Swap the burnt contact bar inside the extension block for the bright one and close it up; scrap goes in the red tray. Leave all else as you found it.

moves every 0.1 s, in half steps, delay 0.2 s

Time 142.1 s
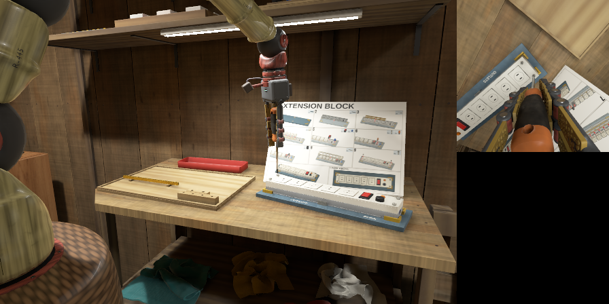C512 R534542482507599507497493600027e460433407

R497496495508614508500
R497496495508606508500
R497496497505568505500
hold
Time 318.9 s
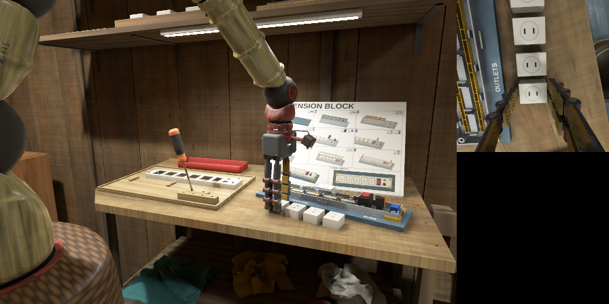C512 R530575447500600499437500422046e466437399

R500498500500500500490
R498496498500500500490
R498496498
hold
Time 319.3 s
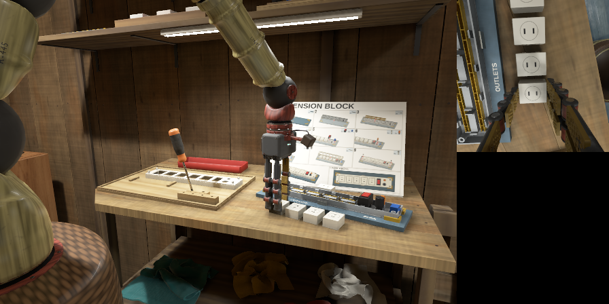C512 R530576447500600499437499422045e466437399

Re500510500
hold
hold
hold
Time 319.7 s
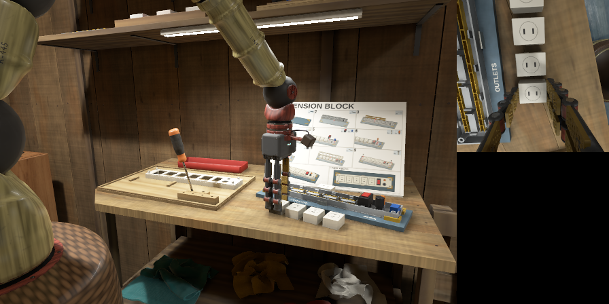C512 R530575447500600499437499422045e466438399

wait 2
R498470500
R499444504
R504432521
R509440541
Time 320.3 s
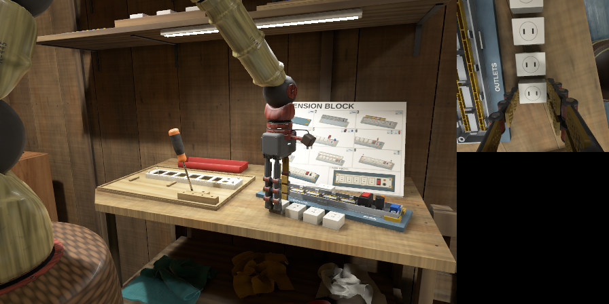C512 R530572448500600499437500422045e464435397

R515456554
R517472563
R520484578
R522492587
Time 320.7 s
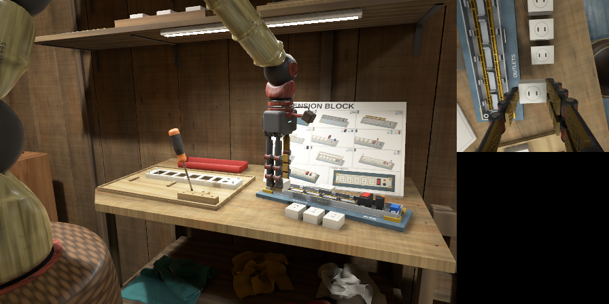C512 R532561455500600499437499422045e464435400

R517502573
R512508550
R505518524
R503526507
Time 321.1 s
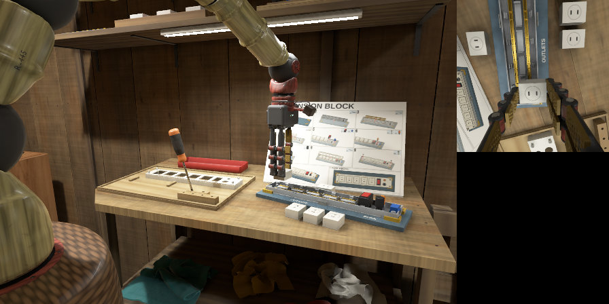C512 R537561474500600498437498422045e469443411

R498522498
hold
hold
hold
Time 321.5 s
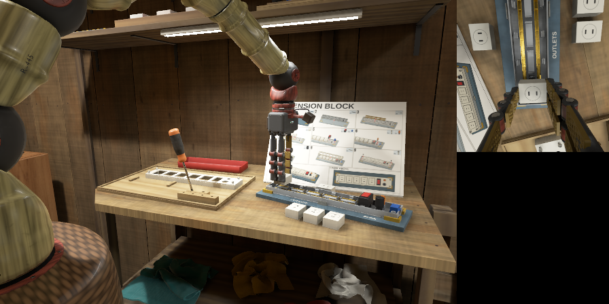C512 R537566476500600499437499422045e470445412

R500502498500498500500
R500506498
R500510498
R500508498
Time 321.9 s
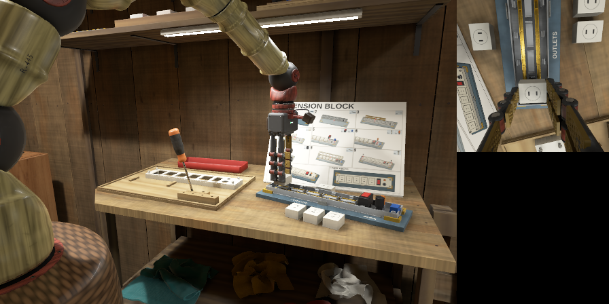C512 R537566476500600499438499422045e470446413

R498510498
R498514498
R498520498
R500520498
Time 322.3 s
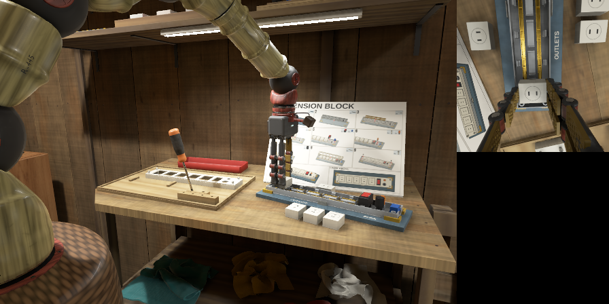C512 R537569476500600499438499422045e471447413

R500522498500500502500
hold
hold
R499510496
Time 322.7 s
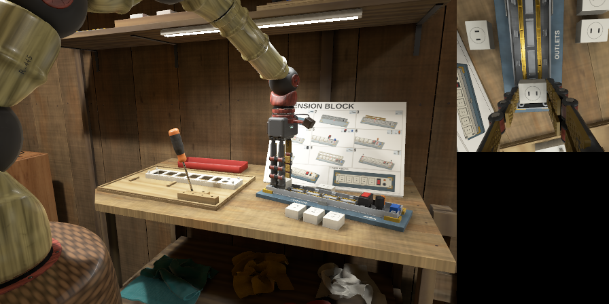C512 R537569476500600499438499422045e471448414

R499500496500500502515
R499498496
hold
R499496496
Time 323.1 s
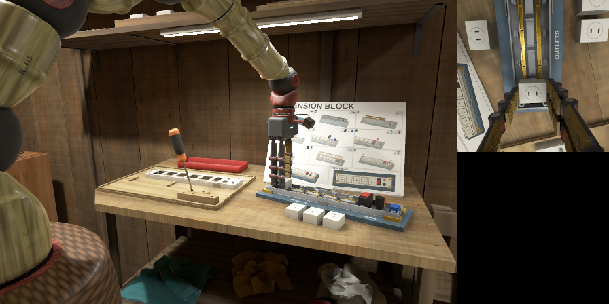C512 R537569476500600499438499422045e471447413

hold
hold
hold
hold
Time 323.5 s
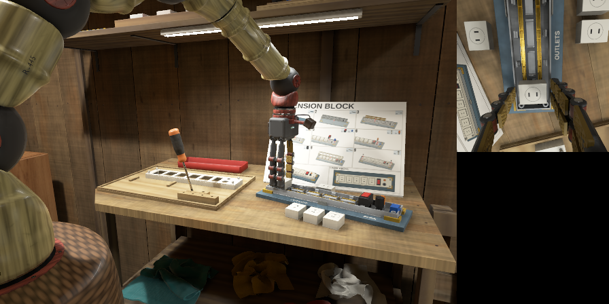C512 R537569476499600499438499422060e471447413

R502476500500502500500
R506456499500510500500
R520460500500528498500
R537482500500548500500
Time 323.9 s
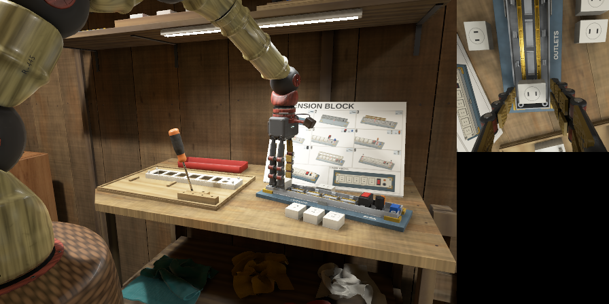C512 R538566476499600499437499423060e470445412

R557496502500572500500
R571498505500590500500
R573498504500598498500
R571500501500600498500
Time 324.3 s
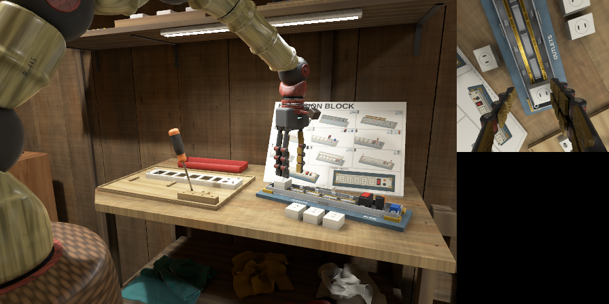C512 R547563477499600499410499456060e477451414

R567510502502598498500
R561524501502594498500
R549528502500580498500
R536522502500562498500
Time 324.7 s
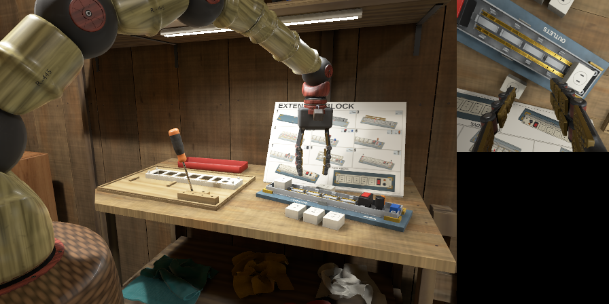C512 R563565478499600500404499529060e486463416

R518510500500534498500
R502500498500512498500
hold
R496496499
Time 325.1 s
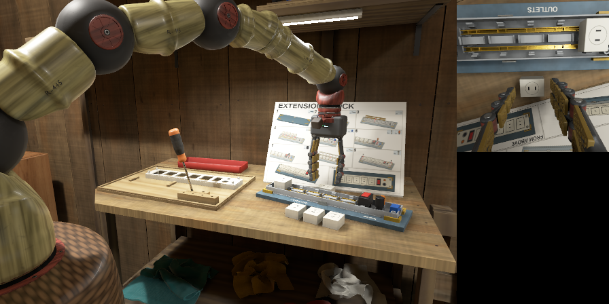C512 R570569478499600500422499562060e490468417

hold
hold
hold
hold
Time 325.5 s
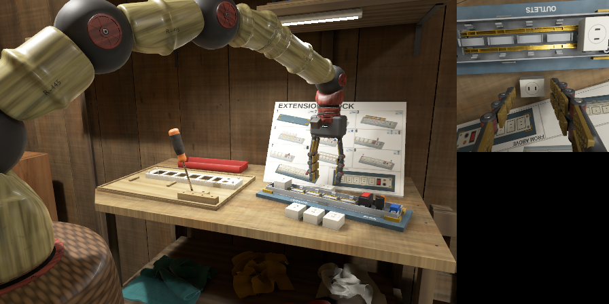C512 R570569478499600500422500563060e490468417

hold
R498520498
R498540498500500498460
R498534498500500498460
R498506500500500498460
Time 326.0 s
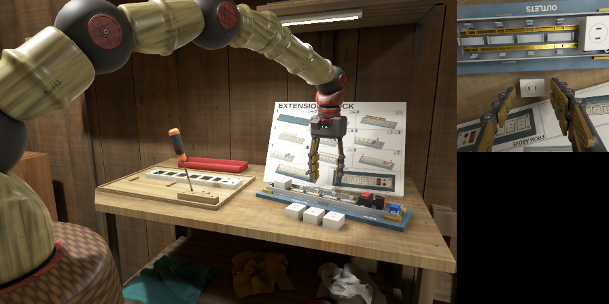C512 R570571478500600500422500563060e490469417

hold
hold
hold
R498498500500500500460
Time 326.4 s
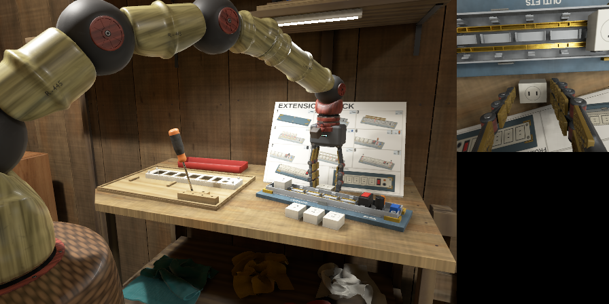C512 R570575478501600500422500563059e490470417

R498496500500500500460
R496498499500500500490
R497498497500500500490
R497498497500500500490
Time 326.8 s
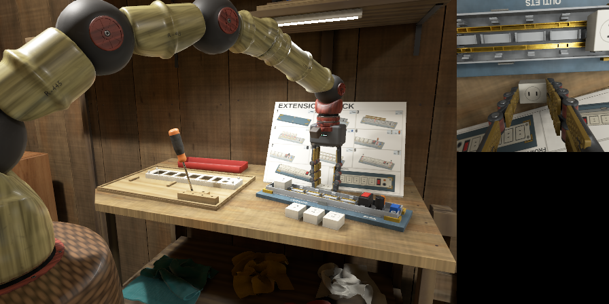C512 R570575478500600500422500563045e490470417

hold
hold
hold
hold
